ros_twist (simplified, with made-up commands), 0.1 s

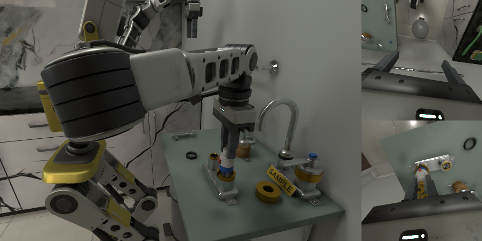R 383 -310 127, -1 0 -100, -8 100 0, 22. L 406 268 387, 0 0 -100, 0 100 0, 110. Base. Camera 212 -699 379, 13 91 -39, 99 -15 -1

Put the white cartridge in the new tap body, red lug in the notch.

right_twist: {linear: {x: 0.001, y: 0.002, z: -0.026}, angular: {x: 0.00, y: 0.00, z: -0.04}}
right_gripper: {position: 0.000}
left_twist: {linear: {x: 0.000, y: 0.000, z: 0.000}, angular: {x: 0.00, y: 0.00, z: 0.00}}
left_gripper: {position: 0.110}
cmd_vel: {linear: {x: 0.000, y: 0.000}, angular: {z: 0.00}}
